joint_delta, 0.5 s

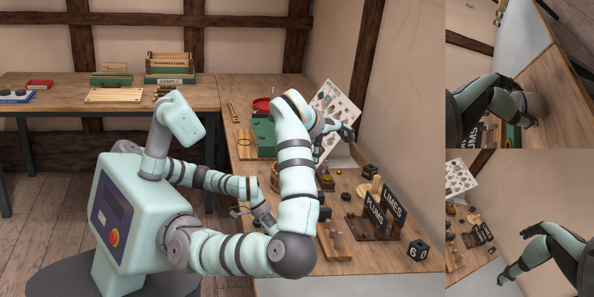R joints -4 118 81 106 130 -113 83, 439 -322 1223, 34 -3 -94, 94 -8 34, 81, tips 13 -10 103, 18 89 104, 3 90 105. L joints 79 13 -54 104 71 -92 24, 446 -164 815, 34 0 -94, -1 100 0, 53, tips 13 -2 105, 18 -68 105, 4 -67 105. Torso joints 117. Base. Camera -285 -907 1689, 50 73 -47, 83 -56 3

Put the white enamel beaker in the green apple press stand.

L500500500500500500500481t501474497i499517497m500508498 B500500500
